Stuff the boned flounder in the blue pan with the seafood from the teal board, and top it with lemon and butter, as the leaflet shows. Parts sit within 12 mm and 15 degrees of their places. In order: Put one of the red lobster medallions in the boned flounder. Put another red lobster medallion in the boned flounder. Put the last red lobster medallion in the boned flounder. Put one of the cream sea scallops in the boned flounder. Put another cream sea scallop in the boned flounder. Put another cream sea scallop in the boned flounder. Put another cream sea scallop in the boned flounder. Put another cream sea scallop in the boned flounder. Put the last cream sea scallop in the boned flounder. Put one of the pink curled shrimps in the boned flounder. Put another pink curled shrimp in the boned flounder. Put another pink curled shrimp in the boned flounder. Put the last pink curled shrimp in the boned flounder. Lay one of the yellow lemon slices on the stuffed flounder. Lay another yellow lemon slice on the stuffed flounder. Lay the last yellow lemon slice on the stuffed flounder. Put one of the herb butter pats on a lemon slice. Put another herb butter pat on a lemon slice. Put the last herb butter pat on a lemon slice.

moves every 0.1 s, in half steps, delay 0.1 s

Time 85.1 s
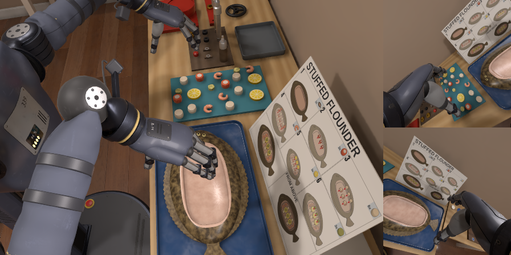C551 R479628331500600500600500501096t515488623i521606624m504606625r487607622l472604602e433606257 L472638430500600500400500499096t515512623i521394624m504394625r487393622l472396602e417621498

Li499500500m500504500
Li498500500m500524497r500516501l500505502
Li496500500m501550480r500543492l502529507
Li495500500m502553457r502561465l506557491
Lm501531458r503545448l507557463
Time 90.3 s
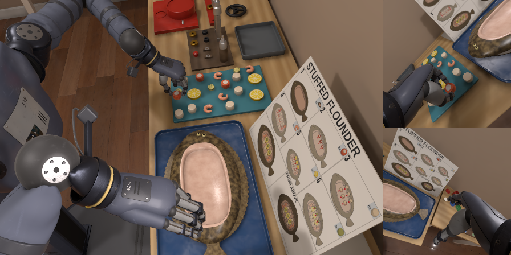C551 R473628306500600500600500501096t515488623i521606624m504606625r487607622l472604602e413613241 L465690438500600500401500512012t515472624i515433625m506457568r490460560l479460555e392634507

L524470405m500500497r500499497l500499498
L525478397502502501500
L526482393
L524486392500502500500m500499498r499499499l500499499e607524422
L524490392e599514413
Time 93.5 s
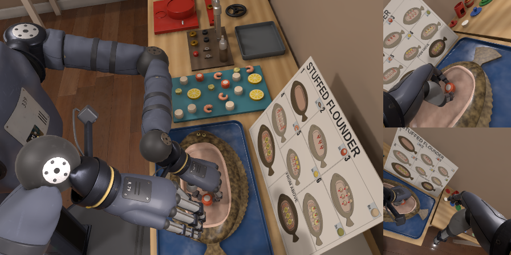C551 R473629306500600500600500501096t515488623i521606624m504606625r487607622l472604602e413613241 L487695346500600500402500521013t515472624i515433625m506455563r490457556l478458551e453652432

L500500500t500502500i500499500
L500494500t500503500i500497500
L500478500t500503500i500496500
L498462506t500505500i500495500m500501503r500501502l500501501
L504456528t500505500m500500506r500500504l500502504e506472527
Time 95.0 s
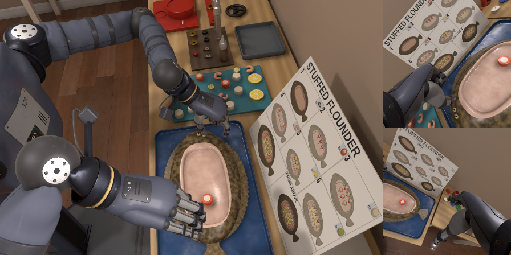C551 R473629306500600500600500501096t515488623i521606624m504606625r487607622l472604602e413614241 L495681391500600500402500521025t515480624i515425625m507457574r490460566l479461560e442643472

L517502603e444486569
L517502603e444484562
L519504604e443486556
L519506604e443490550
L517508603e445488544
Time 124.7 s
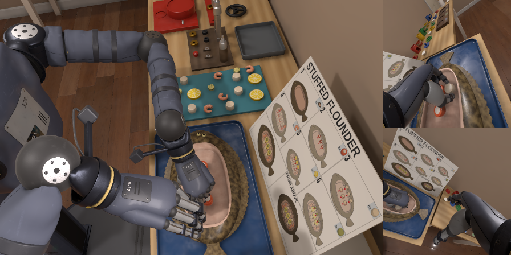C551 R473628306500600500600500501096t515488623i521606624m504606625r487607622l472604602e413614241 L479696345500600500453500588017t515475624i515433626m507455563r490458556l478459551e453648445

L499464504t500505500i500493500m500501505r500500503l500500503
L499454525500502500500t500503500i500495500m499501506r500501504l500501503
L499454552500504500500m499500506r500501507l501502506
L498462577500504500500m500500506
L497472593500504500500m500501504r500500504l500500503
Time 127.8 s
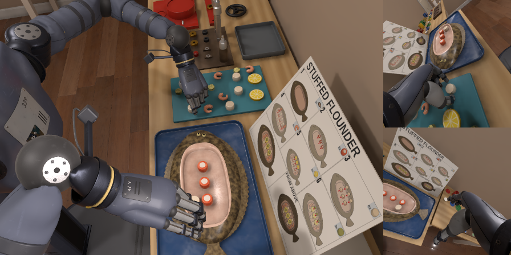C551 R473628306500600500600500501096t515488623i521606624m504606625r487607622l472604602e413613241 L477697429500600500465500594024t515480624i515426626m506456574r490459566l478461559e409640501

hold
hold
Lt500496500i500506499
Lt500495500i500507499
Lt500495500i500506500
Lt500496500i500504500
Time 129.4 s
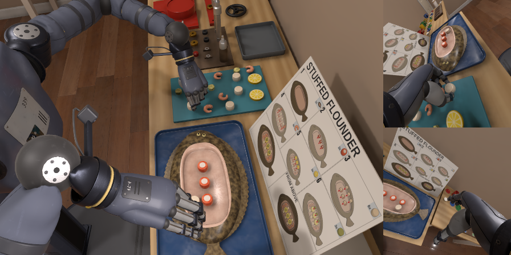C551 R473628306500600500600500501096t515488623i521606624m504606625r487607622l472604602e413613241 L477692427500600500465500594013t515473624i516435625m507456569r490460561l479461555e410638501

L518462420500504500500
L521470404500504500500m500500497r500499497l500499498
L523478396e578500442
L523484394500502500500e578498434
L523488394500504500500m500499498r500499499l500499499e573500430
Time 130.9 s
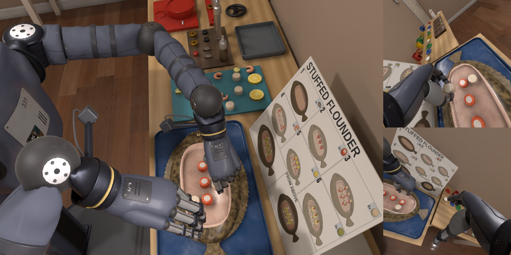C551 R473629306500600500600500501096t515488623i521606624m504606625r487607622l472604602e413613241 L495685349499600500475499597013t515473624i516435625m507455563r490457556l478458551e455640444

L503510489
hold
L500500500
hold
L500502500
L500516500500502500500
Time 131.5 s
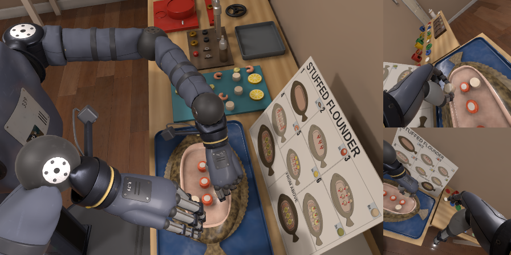C551 R473629306500600500600500501096t515488623i521606624m504606625r487607622l472604602e413613241 L496687346500600500475500597013t515473624i516435625m507455563r490457556l478458551e455641440

L500530500
L501534498
L501530498
L500522500
L499514502
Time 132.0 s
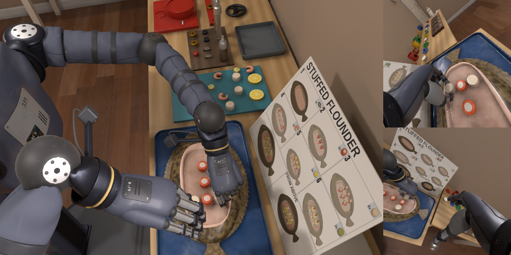C551 R473629306500600500600500501096t515488623i521606624m504606625r487607622l472604602e413613241 L496695346500600500476500597013t515473624i516435625m507455563r490457556l478458551e454645439

hold
hold
hold
L500502500t501494499i500505499
Lt499500500i500501500
L500500500t500502500i500499500
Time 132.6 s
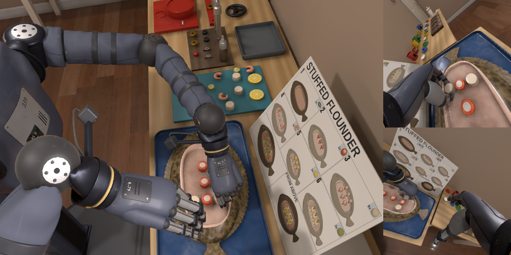C551 R473629306500600500600500501096t515488623i521606624m504606625r487607622l472604602e413613241 L496696346500600500476500597013t515473624i515435625m507455563r490457556l478458551e454646439

L500494500t500503500i500497500
L499478502t500503500i500496500
L500462506t500504500i500494500m500501503r500501502l500501501e506472508
L506454529m500501507r501503503l500500503e503470526
L510456555500498500500i500497500m500502507r500502506l500501503
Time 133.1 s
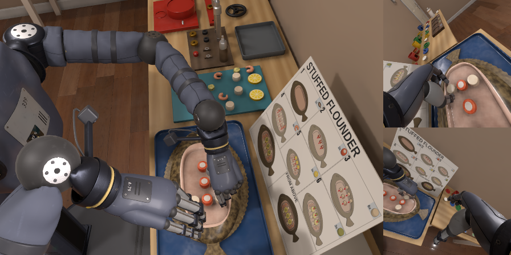C551 R473629306500600500600500501096t515488623i521606624m504606625r487607622l472604602e413613241 L496692347500600500476500597020t514478624i515430625m507455563r490458556l478459551e455643440

L516464580499496502500m500500506r500501504l501502506
L519474598499496502500m500500505r500500503
L523482605500496500500r500500502l500500503
L523488605r500500502l500500502e473494569
L521492604500496500500r500500502e472492565
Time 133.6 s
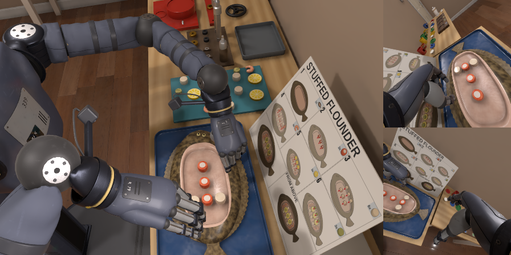C551 R473628306500600500600500501096t515488623i521606624m504606625r487607622l472604602e413614241 L500683366500600500473500596023t514479624i515427625m507457573r490460562l479461558e451640457

L523496605r500500502e469496560
L523500605501496502500r500500502e470500552
L523500605e472498546
L520502606500496500500e472498544
L523504605500496500500
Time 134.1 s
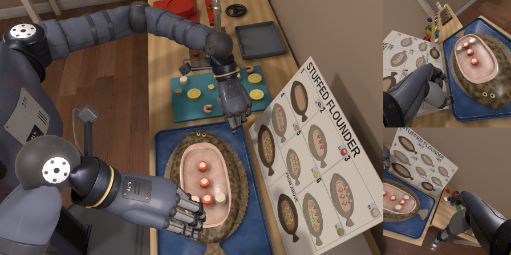C551 R473628306500600500600500501096t515488623i521606624m504606625r487607622l472604602e413613241 L506682395500600500469500595023t514480624i515427625m507457574r490460566l478461559e442639473

L523506605500496500500
L523508605502496501500
L521510604502496501500
L519512602500496500500e484496520
L518516593500496500500
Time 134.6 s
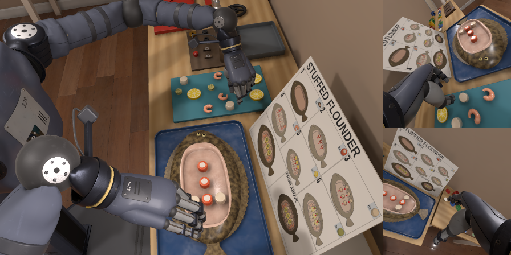C551 R473628306500600500600500501096t515488623i521606624m504606625r487607622l472604602e413613241 L512683427500600500466500594023t514480624i515427625m507457574r490460566l478461559e435640482

L516516578
L512518552502498501500
L508518530502498501500
L504512514
hold
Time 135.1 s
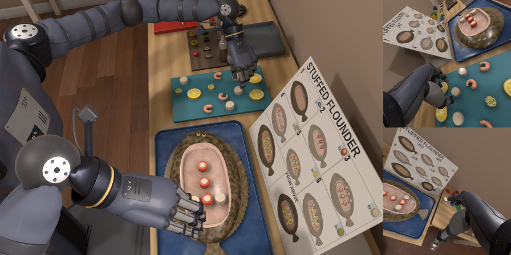C551 R473628306500600500600500501096t515488623i521606624m504606625r487607622l472604602e413613241 L516688445499600500463500593023t514480624i515427625m507457574r490460566l478461559e433641483

hold
hold
L499516498501500498500
L499534498
L500538500
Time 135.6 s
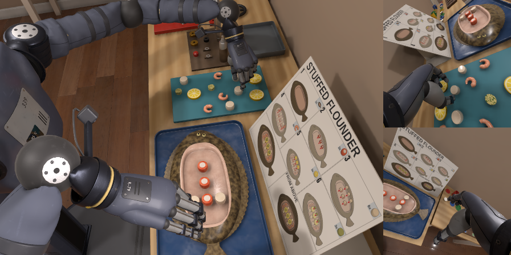C551 R473628306500600500600500501096t515488623i521606624m504606625r487607622l472604602e413613241 L516690445500600500463500593023t514480624i515427625m507457574r490460566l478461559e433641483

L500532500
L500524500
L500516500
L501506498
hold
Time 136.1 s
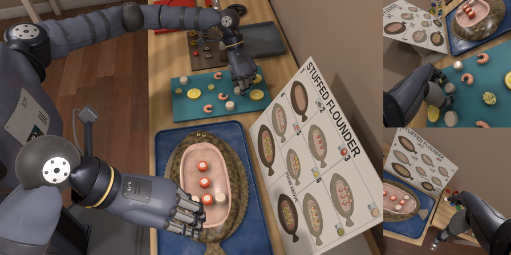C551 R473628306500600500600500501096t515488623i521606624m504606625r487607622l472604602e413613241 L516698446500600500463500593023t514480624i515427625m507457574r490460566l478461559e433645482

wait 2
Lt501495500i500505500
hold
Li500505500
Lt500496500i500505500
Lt500496500i500505500
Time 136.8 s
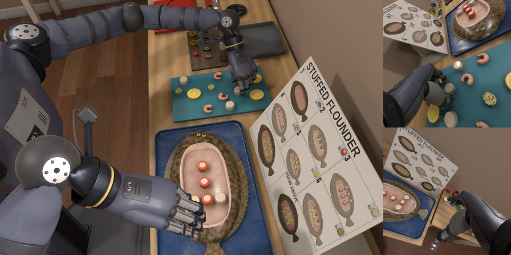C551 R473629306500600500600500501096t515488623i521606624m504606625r487607622l472604602e413613241 L516698445500600500463500593017t515475624i515431625m507457574r490460566l478461559e433645482

Lt500501500i500501500
Lt500497499i500505499r500500499
Lt500492498i501509497m500500497r500500497l501500498
Lt501488497i502511497
Lm500500497r500500497l501499497
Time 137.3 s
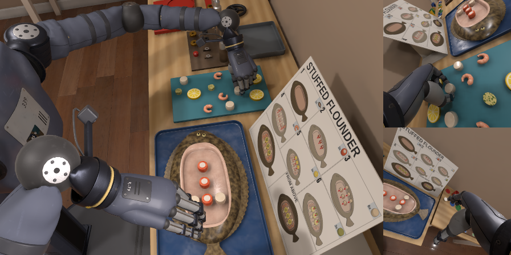C551 R473629306500600500600500501096t515488623i521606624m504606625r487607622l472604602e413613241 L516698445500600500463500593013t515474624i515435625m507457573r490460565l479461559e433645482

L500494500t501488497m500500497r500500497
L500484500i501510497m500500497r500500497l501500498
L496468493m500500497r500500497l500500498
L489456480500498500500e494478513
L480454461m500500497r500499497l500500498e491474516
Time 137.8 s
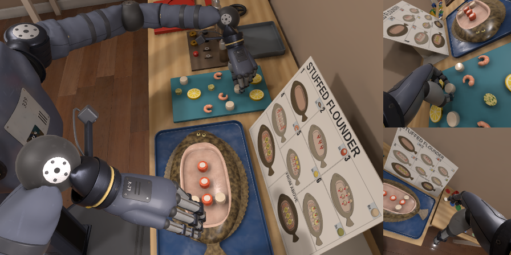C551 R473629306500600500600500501096t515488623i521606624m504606625r487607622l472604602e413613241 L516694445500600500463500593012t515473624i516435625m507457568r490460560l479460555e433644483

L471458437
L462468418500498500500m500500497l500499498
L459476408
L458482404498498501500t502490498m500499498r500499499
L457486401498498501500
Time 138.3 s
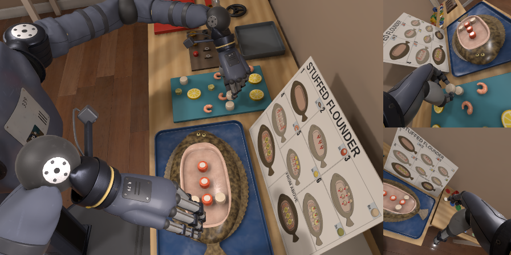C551 R473629306500600500600500501096t515488623i521606624m504606625r487607622l472604602e413613241 L508684427501600501461499592011t515472624i516436625m507456564r490459557l478459552e431640486

L455490401500498500500r499499499l500499499
L456492403500498500500e520492481
L456494403498498499500
L456496403498498499500r500498499
L455498401
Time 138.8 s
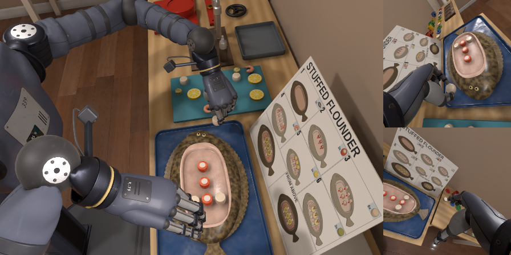C551 R473629306500600500600500501096t515488623i521606624m504606625r487607622l472604602e413613241 L496682400501600500460500591012t516472624i516436625m507455563r490458556l478458551e436639481

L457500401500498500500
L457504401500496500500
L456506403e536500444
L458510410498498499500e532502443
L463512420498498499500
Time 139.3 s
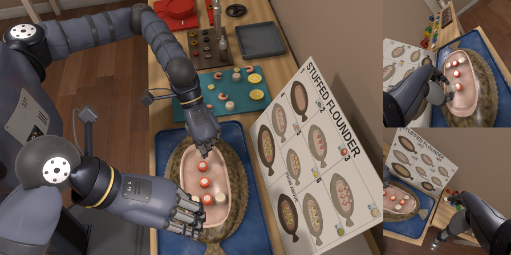C551 R473628306500600500600500501096t515488623i521606624m504606625r487607622l472604602e413613241 L484683372500600500458500591011t516471624i516436625m507455563r490457555l478458551e445640468

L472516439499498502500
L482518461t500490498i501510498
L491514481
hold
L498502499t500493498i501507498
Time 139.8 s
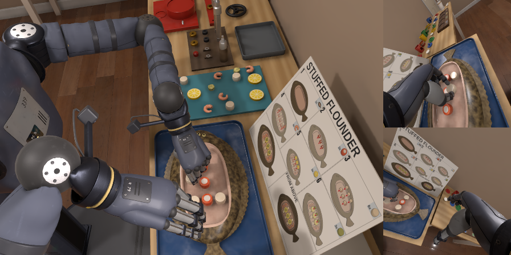C551 R473629306500600500600500501096t515488623i521606624m504606625r487607622l472604602e413613241 L478686358500600500456500590010t516471624i515437625m507456563r490457555l478458551e450642458

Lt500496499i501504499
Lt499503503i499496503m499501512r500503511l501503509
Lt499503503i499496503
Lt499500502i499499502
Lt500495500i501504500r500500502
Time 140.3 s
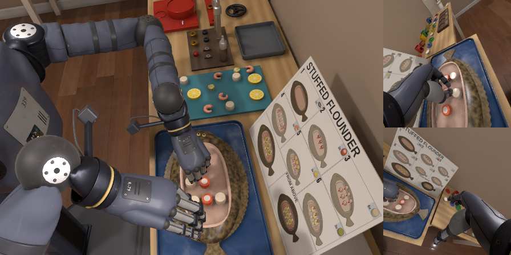C551 R473629306500600500600500501096t515488623i521606624m504606625r487607622l472604602e413613241 L477687357500600500456500590000t515464624i516443625m506457572r490460564l479461558e450643458

Lt500502500i500499500
L498500501500504500500t500513500i499487500
L496502505500510500500t500519500i498481500
L496504507500512500500t500514500
L496506505500512500500
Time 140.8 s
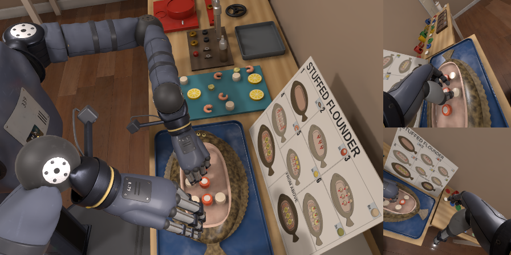C551 R473629306500600500600500501096t515488623i521606624m504606625r487607622l472604602e413613241 L477687358500600500460500592013t515473625i515434626m506456575r490460566l479461560e449643458

L494508505500512500500i500498500
L494510505500510500500
L497516503
L499522502
L499526502
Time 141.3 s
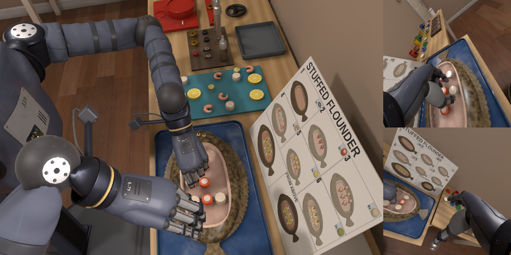C551 R473629306500600500600500501096t515488623i521606624m504606625r487607622l472604602e413613241 L476690359500600500468500595024t515480625i515427626m506456575r490460566l479461560e449644459

L500524500
L500520500
L500514500
hold
L500502500
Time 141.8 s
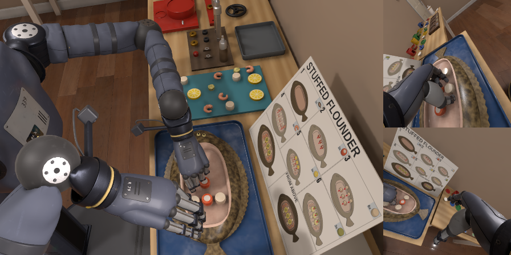C551 R473629306500600500600500501096t515488623i521606624m504606625r487607622l472604602e413613241 L476696359500600500468500595024t515480625i515427626m506456575r490460566l479461560e448647459

hold
hold
Lt500495500i500504500
Lt500493500i500506500
Li500506500
Lt500495500i500506500
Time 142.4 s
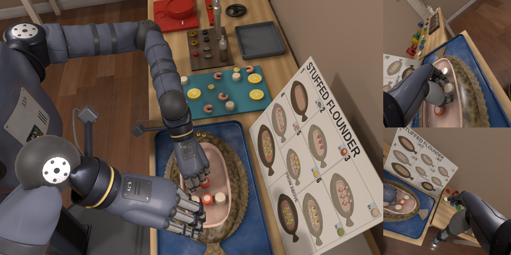C551 R473629306500600500600500501096t515488623i521606624m504606625r487607622l472604602e413613241 L476696359500600500468500595018t515476625i515430626m506457575r490460566l479461560e448648459

Lt500495500i500506500
Lt500497499i500504499l500500499
Lt501493498i501508498m500500498r500500498l500500498
Lt501488496i502512496m500500497r500500497l501500497
Lm500500497r500500497
L500496500t501487497i502512497m500500497r500500497l501499497
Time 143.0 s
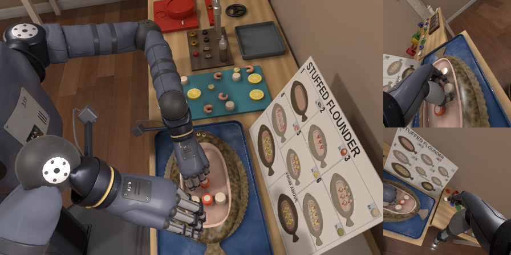C551 R473629306500600500600500501096t515488623i521606624m504606625r487607622l472604602e413613241 L476696359500600500468500595012t515472624i515434626m506456573r490460564l479461558e448648459

L500492500i501512497m500500497r500500497
L504492495501492498500m500500497r500500497l500500498
L509496490501484498500t501488497m500500497r500500497l500500498
L507502490500486500500
L504506495500492500500m500500497r500499497l500499498
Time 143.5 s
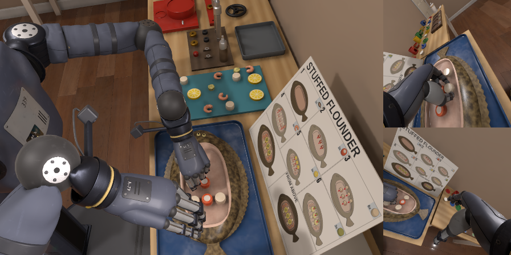C551 R473628306500600500600500501096t515488623i521606624m504606625r487607622l472604602e413613241 L477695358501600500464500593012t515472624i515434626m506456568r490460560l479460555e448647458

L502504499
Lm500500497l500499498
L500500500
Lm500499498r500499499l500499499
Lt500490498i501510498
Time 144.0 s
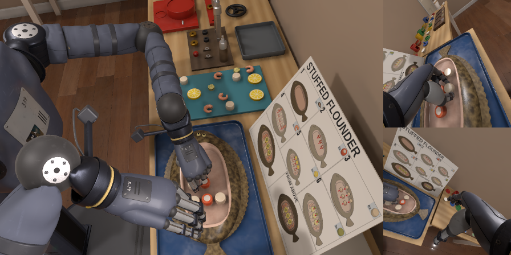C551 R473628306500600500600500501096t515488623i521606624m504606625r487607622l472604602e413613241 L478695357501600500459500591012t515472624i515434626m506456564r490459557l478459551e448648457

L498502499t500496499i500504499m500500501
Lt500501500i500499500r500501501l500501500
L500500500t500502500i500498500
L500494500t500503500i500497500
L500480500t500504500i500496500
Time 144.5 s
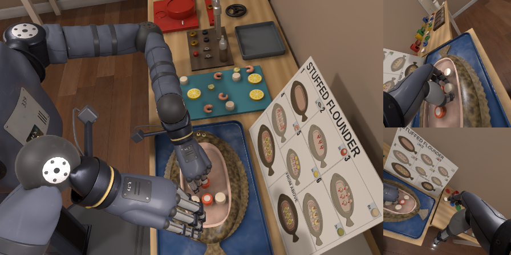C551 R473629306500600500600500501096t515488623i521606624m504606625r487607622l472604602e413613241 L478696357501600500459500591015t515474624i515432626m506456564r490459557l478459551e448648457

L499466504t500506500i500495500m500500502r500500503l501501503
L499458525t500504500m500500506r500501504
L498456549m500500506l501501506e489466545
L495462574m500500506r500500505
L493472592m500501504
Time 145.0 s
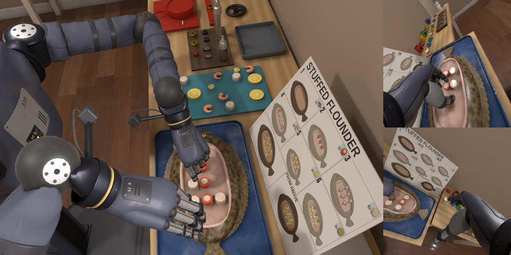C551 R473629306500600500600500501096t515488623i521606624m504606625r487607622l472604602e413613241 L477686365501600500459500591023t515479624i515426626m506456570r491460561l479461556e448643462

L493482600m500500502r499499503l500500502
L493488600501500502500m500500502r499500502l500500502
L491492600
L493494600r500500501
L493498600
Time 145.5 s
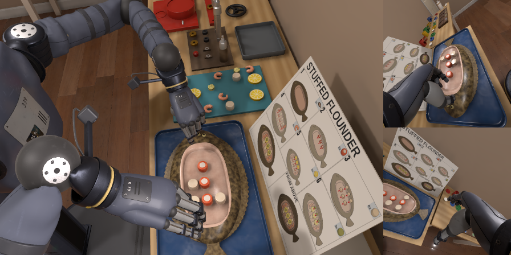C551 R473629306500600500600500501096t515488623i521606624m504606625r487607622l472604602e413613241 L475682392500600500459500591023t515480624i515426626m506457574r490460566l479461560e433639484

L493498600
L493500600e428480553
L493502600
L493502600
L492504602
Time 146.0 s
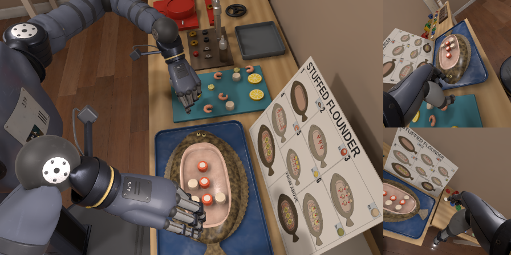C551 R473628306500600500600500501096t515488623i521606624m504606625r487607622l472604602e413613241 L472682420500600500459500591023t515480624i515426626m506457574r490460566l479461560e413635500

L492506602
L493510600
L493512600
L493512598
L494514588
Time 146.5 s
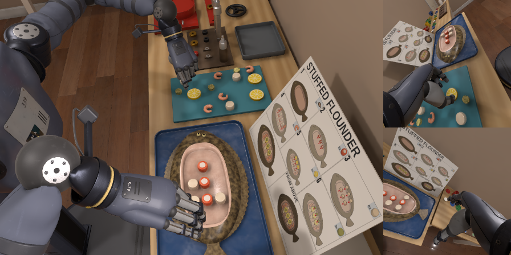C551 R473628306500600500600500501096t515488623i521606624m504606625r487607622l472604602e413613241 L470684445500600500459500591023t515480624i515426626m506457574r490460566l479461560e395631507

L495516574
L497518553
L498518533
L498512514
L499504504
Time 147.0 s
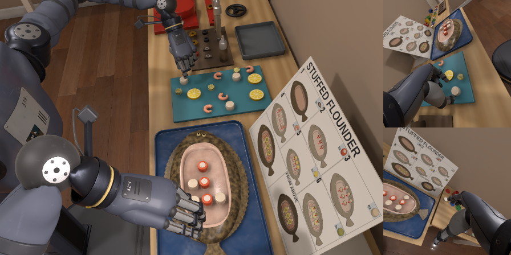C551 R473628306500600500600500501096t515488623i521606624m504606625r487607622l472604602e413613241 L469688463500600500459500591023t515480624i515426626m506457574r490460566l479461560e388629508

L500500500
hold
L500502500
L501516498
L501532498
L501536498
L501534498
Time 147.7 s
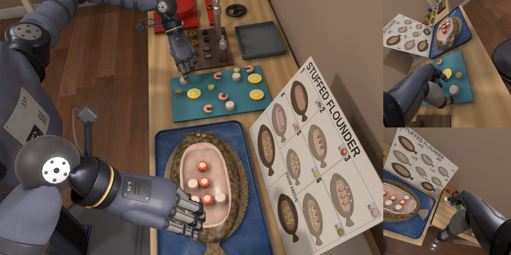C551 R473628306500600500600500501096t515488623i521606624m504606625r487607622l472604602e413613241 L469692463500600500459499591023t515480624i515426626m506457574r490460566l479461560e388630508

L500526500
L500516500
hold
hold
hold
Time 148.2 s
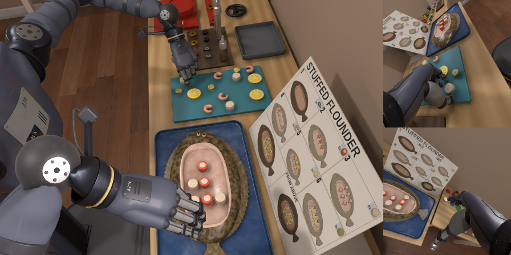C551 R473628306500600500600500501096t515488623i521606624m504606625r487607622l472604602e413613241 L469698463500600500459500591023t515480624i515426626m506457574r490460566l479461560e389632508

Lt500495500i500507500
L500500500
Lt500495500i500508500
Lt500495500i500508500
Li500505500
Lt500496499i501506498
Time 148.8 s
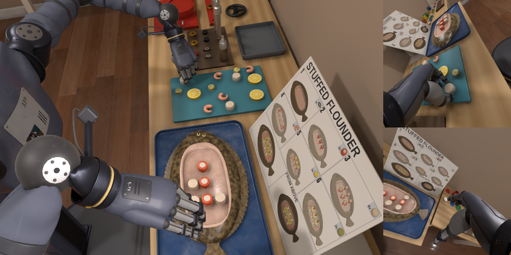C551 R473628306500600500600500501096t515488623i521606624m504606625r487607622l472604602e413613241 L469698463500600500459500591014t515474625i515434627m506457574r490460566l479461560e389632508

Lt501492498i502510497m500500497r500500498l500500498
Lt501488497i502513496r500500497l501500497
L500496500m500500497r500500497
L498484499t501486496i502513496m500500497r500500497l501499497
L500470494t501487497m500500497r500500497
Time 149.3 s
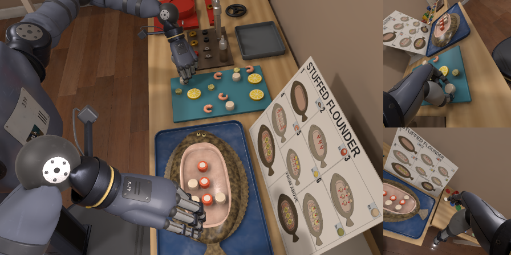C551 R473629306500600500600500501096t515488623i521606624m504606625r487607622l472604602e413613241 L469698463500600500459500591013t515474624i515436626m507457571r490460563l479461557e389632508

L506458481498498499500m500500497r500500497l500500498
L510456459m500500497r500500497l500500498
L516460432500498500500e531500495
L522468415m500500497r500499497l500499498
L523474403500496500500
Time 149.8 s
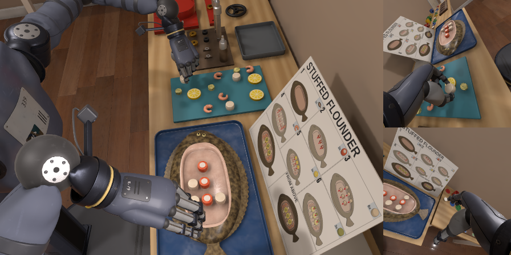C551 R473628306500600500600500501096t515488623i521606624m504606625r487607622l472604602e413613241 L472687451500600500458500591013t515474624i515436626m507456567r490460559l479460553e392631507

L522482398m500500497l500499498
L524484399500498500500
L525488397500496500500m500499498r500499499l500499499
L525492397e576506462
L525494397498498499500
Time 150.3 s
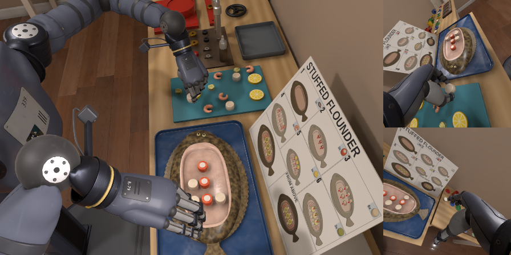C551 R473628306500600500600500501096t515488623i521606624m504606625r487607622l472604602e413613241 L479683424499600500455500589013t515474624i515436626m507456563r490459556l478458551e410635501

L525494397498496499500r499498499
L523496396
L522498398501498498500
L522500398501498498500
L525502397499496498500
